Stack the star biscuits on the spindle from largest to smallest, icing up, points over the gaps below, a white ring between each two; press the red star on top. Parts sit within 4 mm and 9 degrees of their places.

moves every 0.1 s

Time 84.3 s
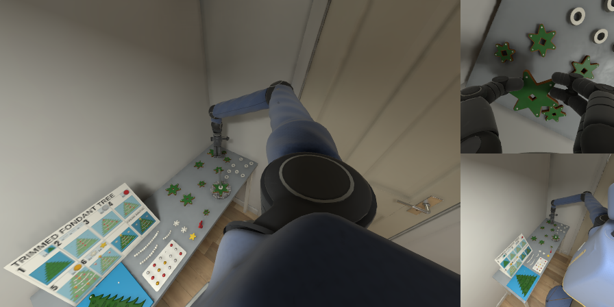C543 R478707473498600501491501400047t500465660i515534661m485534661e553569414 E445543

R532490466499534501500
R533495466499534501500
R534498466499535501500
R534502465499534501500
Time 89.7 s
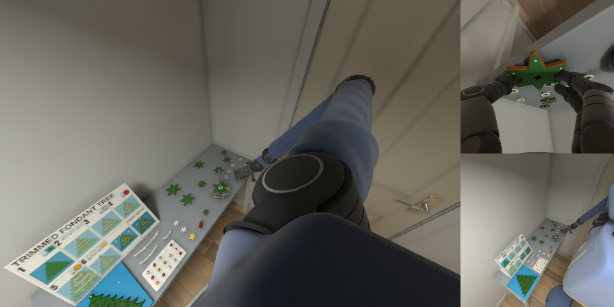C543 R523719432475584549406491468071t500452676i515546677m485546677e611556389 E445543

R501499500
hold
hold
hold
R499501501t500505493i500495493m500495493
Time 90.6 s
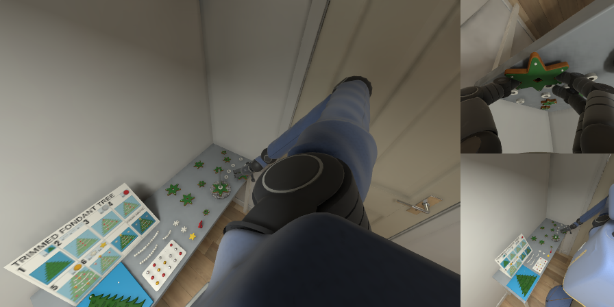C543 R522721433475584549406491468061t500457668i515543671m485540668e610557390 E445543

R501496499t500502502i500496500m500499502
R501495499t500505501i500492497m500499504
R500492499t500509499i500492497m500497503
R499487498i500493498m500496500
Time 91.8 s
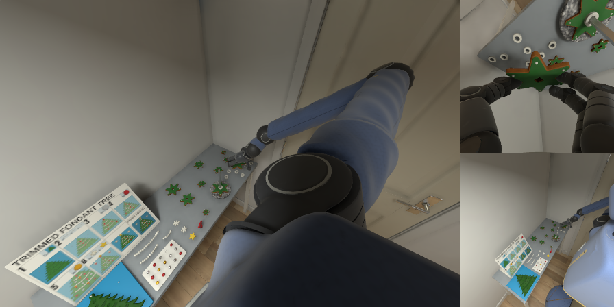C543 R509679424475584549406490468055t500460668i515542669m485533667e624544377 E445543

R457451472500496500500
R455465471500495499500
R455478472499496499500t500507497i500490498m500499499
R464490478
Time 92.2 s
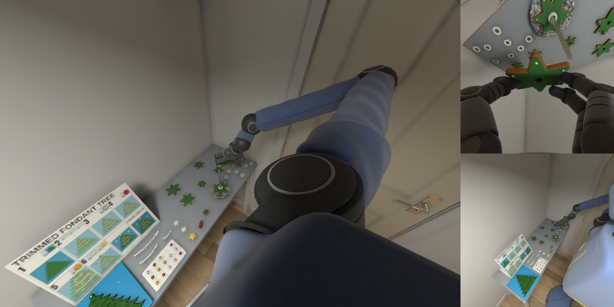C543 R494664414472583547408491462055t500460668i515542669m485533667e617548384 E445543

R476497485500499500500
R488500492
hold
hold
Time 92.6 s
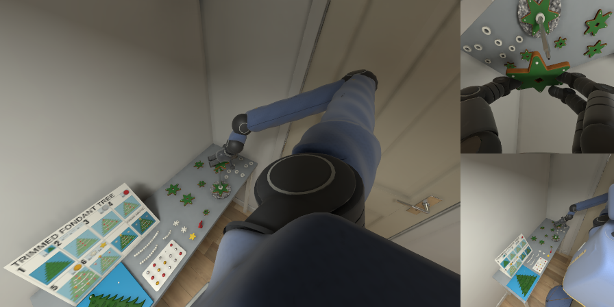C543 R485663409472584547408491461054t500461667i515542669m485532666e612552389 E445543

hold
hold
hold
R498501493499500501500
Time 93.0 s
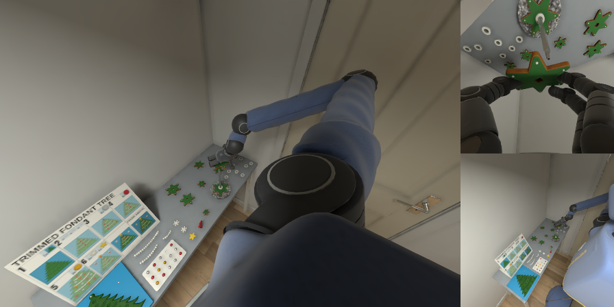C543 R485663409471584547408490461055t500460667i515542669m485532666e611552389 E445543

R496504487499499501500
R495506483499499502500
R495508484498499502500
R496511489
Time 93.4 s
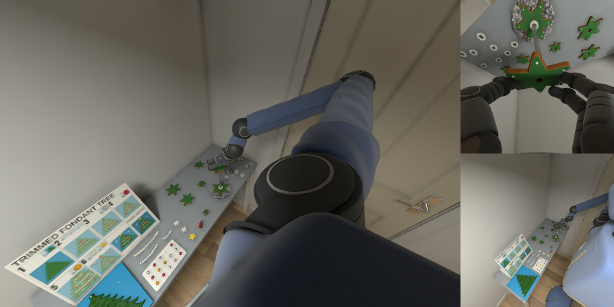C543 R483666404469584545409488461055t500460667i515542669m485532666e610553390 E445543

R499514495
R500516498
R500516498
R500516498
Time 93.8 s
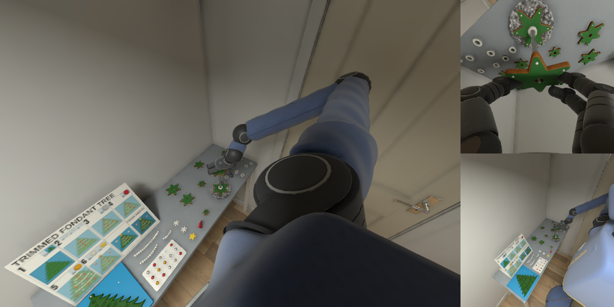C543 R483672403469584544409487460054t500460667i515542669m485532666e608554391 E445543

R500517499
R499523499
R499531499
R499537499500499501500
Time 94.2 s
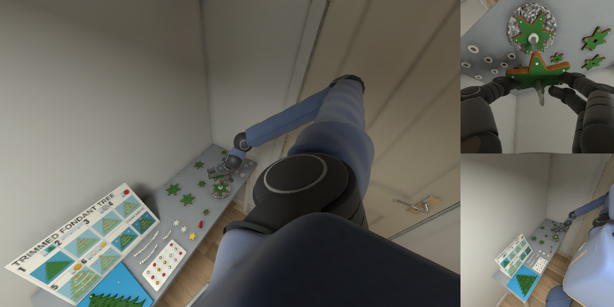C543 R483684403469584544409487460054t500460667i515542669m485532666e605557394 E445543

R500542499
R500543499
R500542499
R500534498
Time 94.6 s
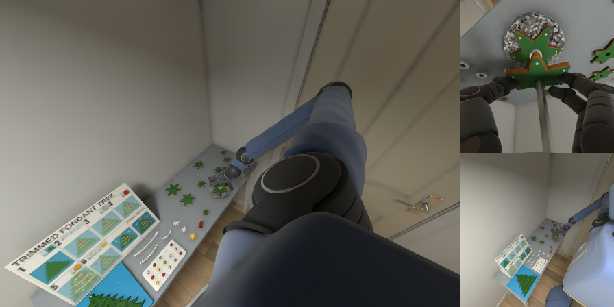C543 R483703403468584544409487460054t500460667i515542669m485532666e599565397 E445543

R500524498
R500516498
R501510499
R500504498
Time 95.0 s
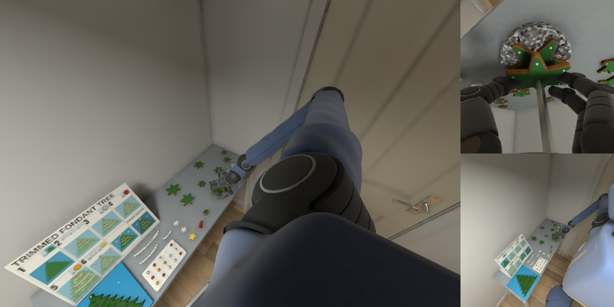C543 R483711403468584544409487460054t500461667i515542669m485532666e596569398 E445543

hold
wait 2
R500499499t500503499i500495499
Rt500499500i500499500
Rt500499502i500502503m500502503
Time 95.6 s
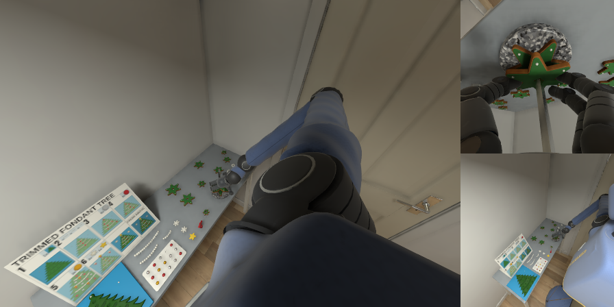C543 R483712403468584544410487460055t500460667i515543669m485532666e596569398 E445543

Rt500499504i500503505m500503505
Rt500498506i500504507m500504507
hold
Rt500499503i500501503m500501503
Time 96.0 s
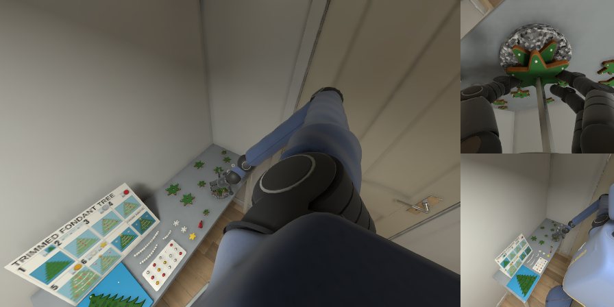C543 R483712403468584544410487460063t500457673i515548676m485537673e596569399 E445543

hold
R500499499
Rt500497501i500499501
R500499499
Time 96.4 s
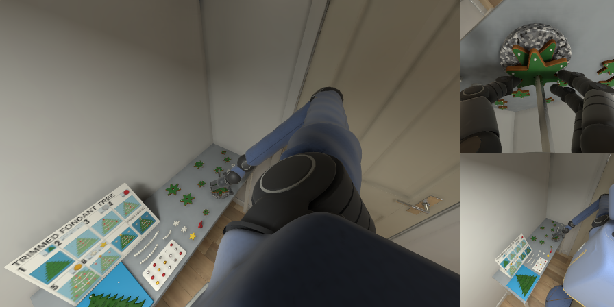C543 R483712403468584544409487460063t500457674i515548677m485537674e596569399 E445543

R500497499
R500494499t500499500i500499500
R500489499
R500485499i500499500m500507501
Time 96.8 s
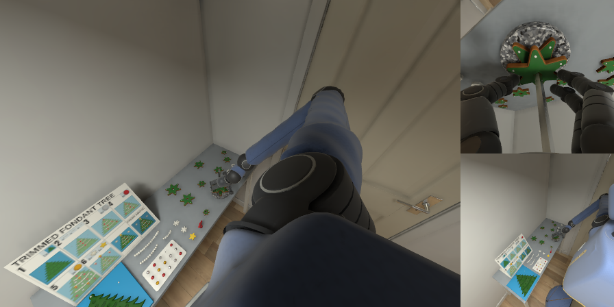C543 R483711403468584544410487459065t500455674i515547678m485537674e597568398 E445543

R501485498t500499499i500497497
R501487496
R500487493m500503500
R501485483499500499500
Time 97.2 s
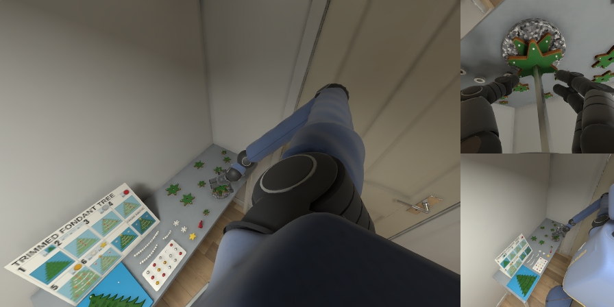C543 R483704401468584544410487459067t500454673i515544675m485543675e599565397 E445543

R504483469498501498500
R511483464497501497500
R521484468496500496500
R531485482496500495500
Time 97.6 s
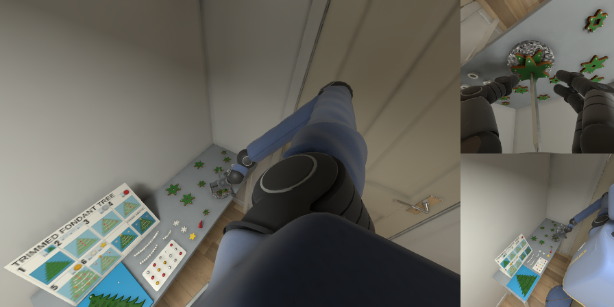C543 R488698389471587540409488461068t500454673i515544675m485544675e602562396 E445543

R539488502495500495500e530473481
R543492522494500494500e534471477
R543496537494500494500
R543500550493501493500
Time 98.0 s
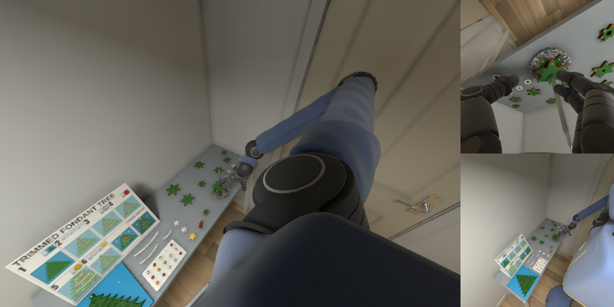C543 R504695396478591534408492461068t500454673i515544675m485544675e613552388 E445543

R540505554493501493500
R532507554494501494500
R526512555495500494500
R520518552495500494500
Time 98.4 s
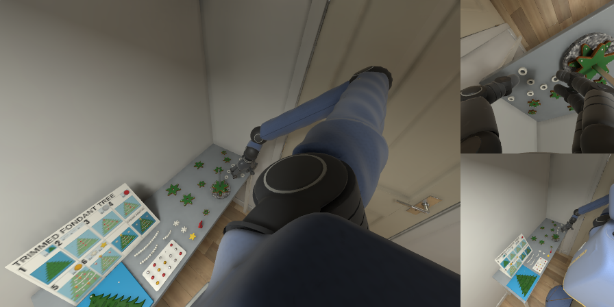C543 R519699419486596525407496462068t500454673i515544675m485544675e616548385 E445543

R514523543496501495500
R507522530497501496500
R502518515
R500510504500500499500
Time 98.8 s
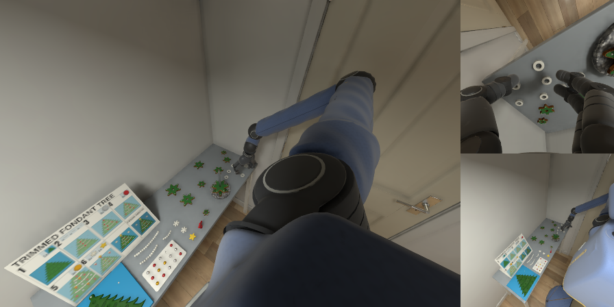C543 R523709432491598519407499463068t500454673i515544675m485544675e610553389 E445543

R500503499
R500499498
hold
R500499499
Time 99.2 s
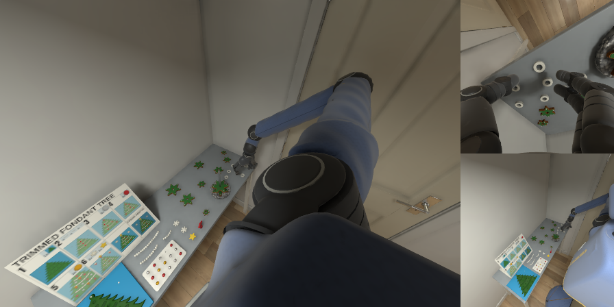C543 R523710433492598519407499463068t500454673i515544675m485544675e609554390 E445543

R500504499t500505493i500492487m500492487
R500512498t500511487i500488485m500488485
R500521497t500512487i500489488m500489488
R499529497t500508491i500491495m500491495
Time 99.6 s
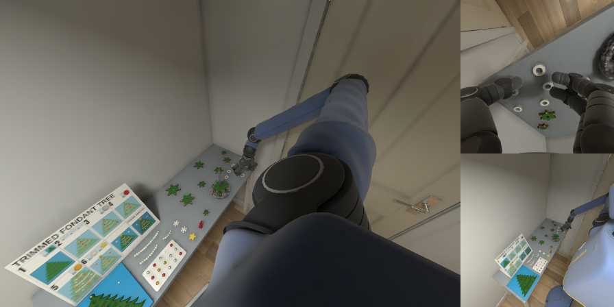C543 R523714433492598519407499463050t500462664i515534663m485534663e607556392 E445543

R499529497i500498499m500498499
R500521498t500502499i500496500m500496500
R501511498t500500503i500499500m500499500
R501503498t500495505i500497499m500496499
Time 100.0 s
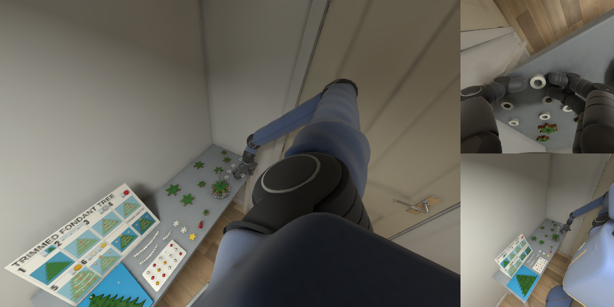C543 R523725432492598519407499463038t500468658i515528659m485529661e603561394 E445543

Rt500500501i500496500m500495498
Rt500502498i500501501m500499499
Rt500505498i500500501m500499500
Rt500506498i500499501m500498500
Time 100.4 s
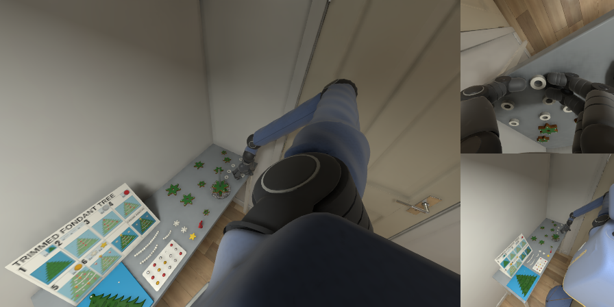C543 R523725432492598519407499463033t500470658i515526658m485526659e603561395 E445543

Rt500506498i500498501m500497499
R501499498m500497499
Rt500503499i500498501m500497499
R502499499t500502500i500498501m500498500
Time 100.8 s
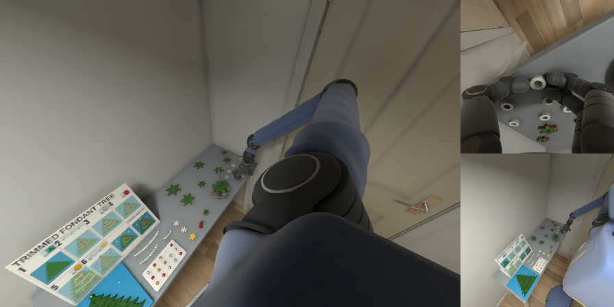C543 R523725432491598519407499463025t500476656i515524658m485523659e603561395 E445543

Rt500502500i500498501m500498500
Rt500502500i500498501m500498500
Rt500502500i500498501m500498500
Rt500502500i500498501m500498500
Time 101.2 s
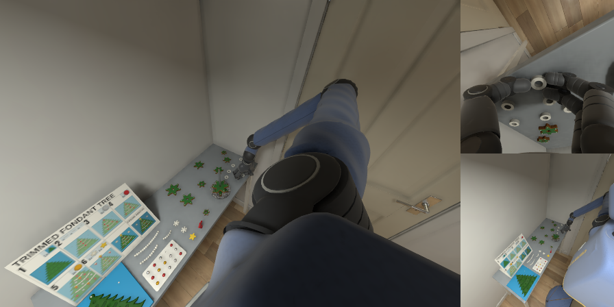C543 R523725432492598519407499463021t500478657i515522657m485521659e603561395 E445543

Rt500502500i500498501m500498500
Rt500503499i500498501m500497499
R501498499
Rt500504499i500497501m500496499
Ri500497500
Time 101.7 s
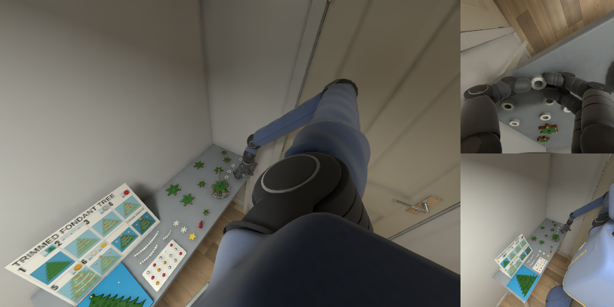C543 R523725432492598519407499463019t500479657i515521658m485520659e603561395 E445543

Rm500495499
Rt500505498i500496499
hold
Rm500495498
hold
R500498498
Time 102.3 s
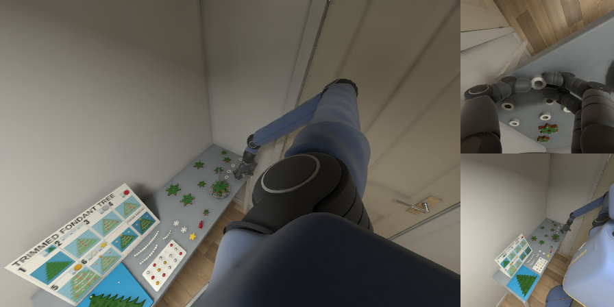C543 R523725432492598519407499463019t500479658i515521658m485520660e603561395 E445543

R500497498
R500496499t500504498i500497500
R501494499t500502499i500498500m500497498
R500490498m500497499
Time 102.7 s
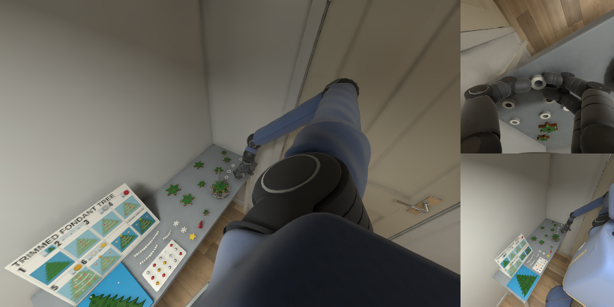C543 R523724432492598519407500463019t500479658i515520659m485520660e603560394 E445543

R499485498
R495475497500498499500
R491462494499497499500
R486451492499496500500e515489490
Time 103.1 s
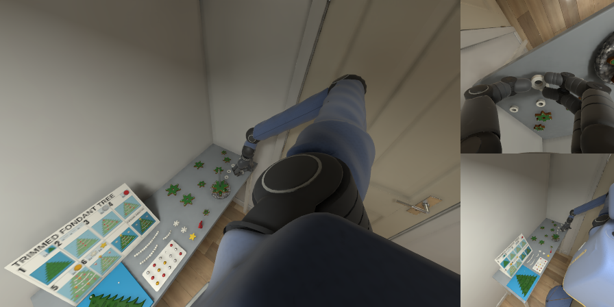C543 R521712430492598519408500460019t500479658i515520659m485520660e607556392 E445543

R480442489500496500500t500503499i500497499m500496498
R476439486500495499500t500504499m500495498
R474440484499494499500
R471442482499494499500
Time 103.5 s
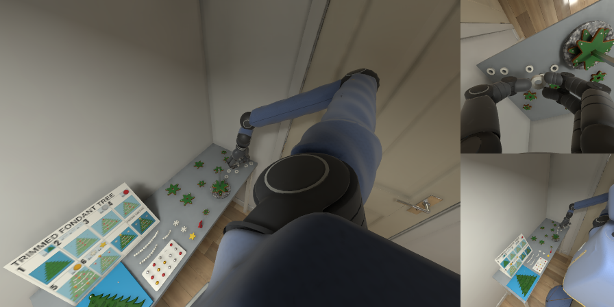C543 R510686425490598518412500453019t500479658i515520659m485520660e612551389 E445543

R468445479499494499500
R463450474499493499500
R459458468499493499500
R458469464499494499500
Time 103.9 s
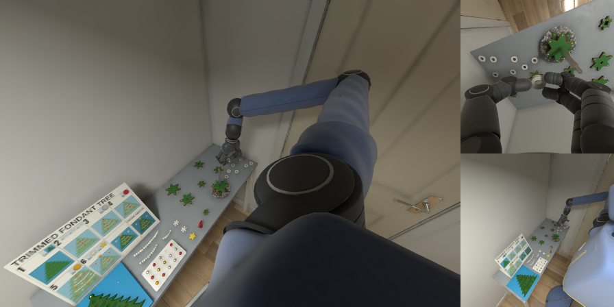C543 R494667414489598517417500445019t500479658i515520659m485520660e607553392 E445543

R460483464499494499500
R468492469499496499500
R478497478499498499500
R489499486499499500500t500503499m500496498
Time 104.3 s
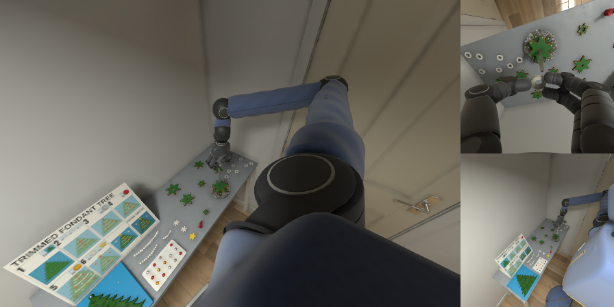C543 R483664403490598515420501441019t500479658i515520659m485520660e596559399 E445543

R496499493
hold
hold
hold
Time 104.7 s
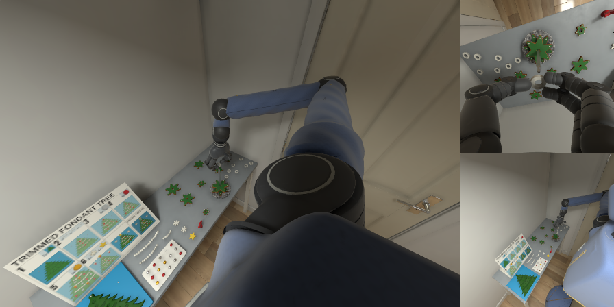C543 R482664402489598515420500441019t500479658i515520659m485520660e595560400 E445543

R501502496t500505498i500496498m500495498
R504507493t500506497i500495498m500494497
R504512494
R502514497
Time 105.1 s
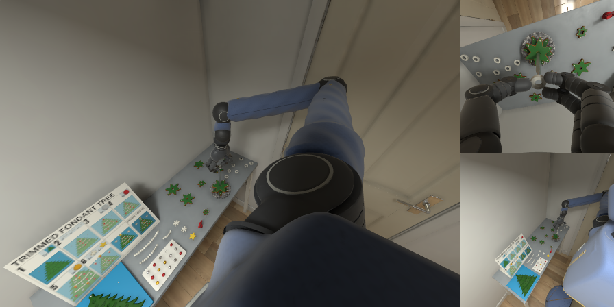C543 R483668401489598515420500441019t500479658i515520660m485520660e596560399 E445543

R500516498
R500517499e500500501
R500517499e499499501
R500517498501500501500m500493497
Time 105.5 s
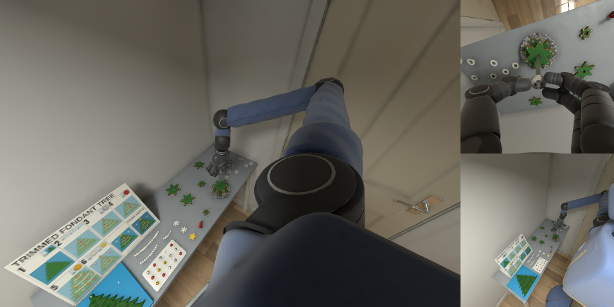C543 R483677401489598515420500441019t500479658i515520660m485520660e594562400 E445543

R500522497504500503500
R501528498506500505500m500494497
R501535497507500506500i500494497m500493497
R501539498507500506500t500507497
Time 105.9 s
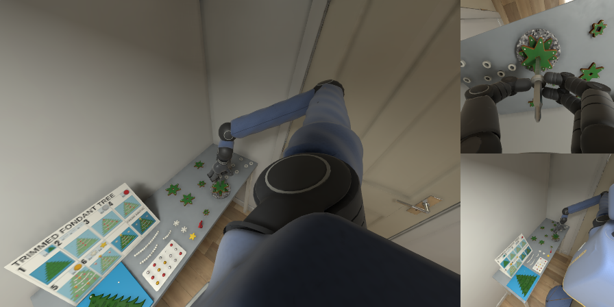C543 R483690401484596523420500441019t500479658i515520660m485520660e595563400 E445543

R501542498505500504500t500508496i500493496m500492496
R501543498t500509496
R500536498t500507496i500494497
R500527498t500508496i500493497
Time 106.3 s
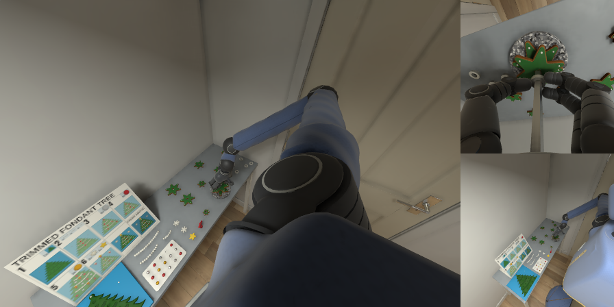C543 R483707401482595526419501441018t500479659i515520659m485519660e592569401 E445543

R500517498t500509495m500492496
R500510498t500508496
R501505498t500506497i500495498m500494497
hold
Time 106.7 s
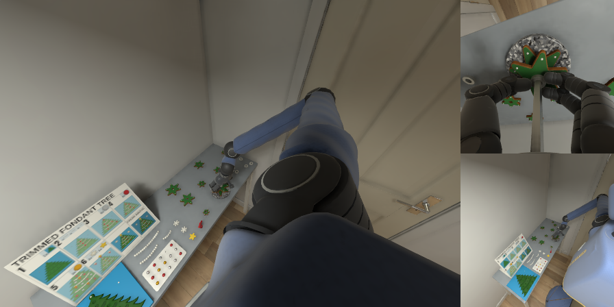C543 R483712401481595526420500441018t500479659i515520659m485519660e591571401 E445543

hold
Rt500507497m500493497
Rm500494497
R500498499t500506497i500496498m500495497
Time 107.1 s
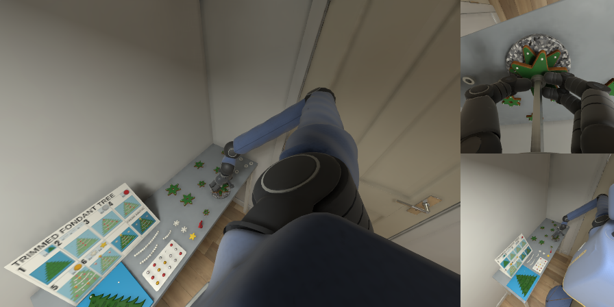C543 R483712401481595526420500441018t500479659i515520659m485519660e591571401 E445543

R500496499t500502499i500499499m500498499
R500493499t500499500i500501500m500501500
R500488498t500498500i500502500m500502500
R500484498t500496500i500504500m500504500
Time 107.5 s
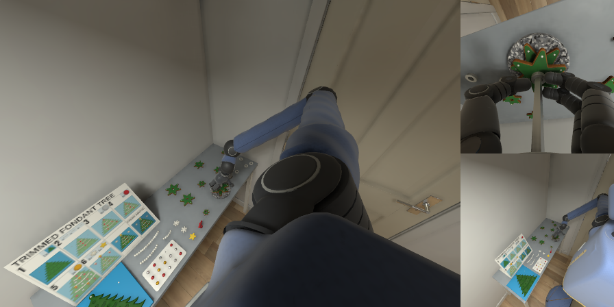C543 R483709401481595526420500441021t500478659i515521659m485521660e592570401 E445543

R500483494t500492500i500508500m500508500
R500484488t500486501i500514503m500514501
R497483474
R491480461i500508502
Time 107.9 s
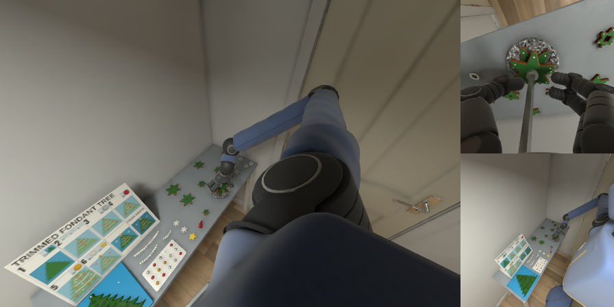C543 R482702393481595526420500441046t500465660i515534662m485533661e592568400 E445543

R478479457500499499500e475511512
R464480463499496498500
R448484479496489496500
R438488493493482493500
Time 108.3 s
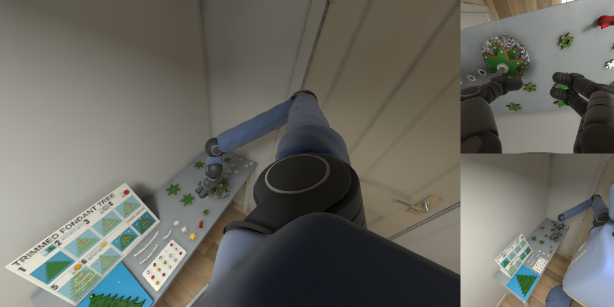C543 R465695382481596520427500432050t500463660i515535662m485535661e577575407 E445543

R434493507492478491500
R433497514493476491500e433513515
R435502519494476490500
R436506522495477490500
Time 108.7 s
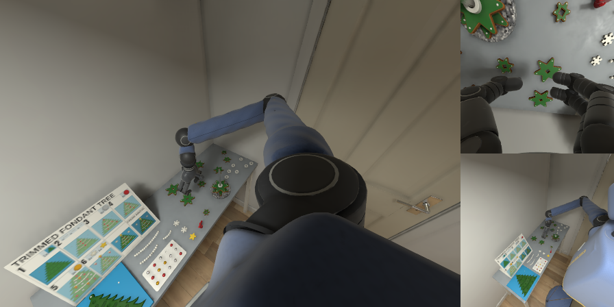C543 R438695388491600504455500411050t500463660i515536662m485535661e548582413 E445543

R437513522496479491500
R439518521497482492500e424512499
R448523517499490495500e434500498
R459526512e447490498
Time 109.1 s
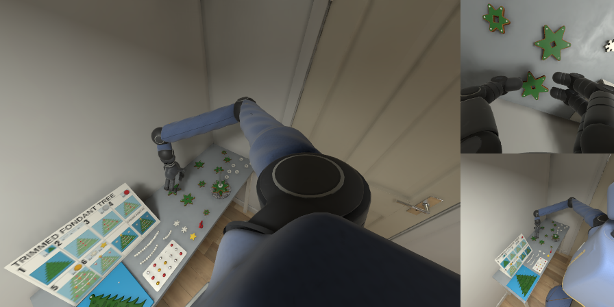C543 R415705397501600498474498403050t500463660i515536662m485535661e517586414 E445543

R476522507502500501500e469494498
R489515503
R499508501
hold
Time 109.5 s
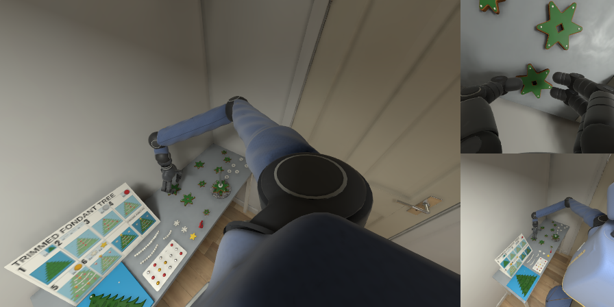C543 R410711399500600499474499403050t500463660i515536662m485535661e508585413 E445543

R501499499
hold
R499500498
R500505499
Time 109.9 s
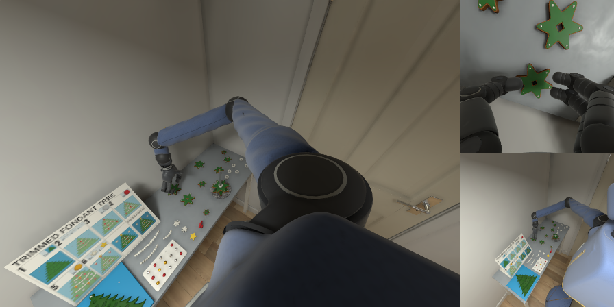C543 R409711399500600500474500403050t500463660i515536662m485535661e508585413 E445543

R501513499
R501521499
R500526498
R501522498
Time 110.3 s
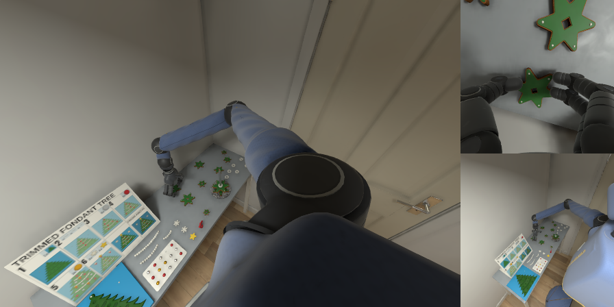C543 R409721399500600499474500403050t500463660i515536662m485535661e507589412 E445543

R500515498
hold
R501501498
hold
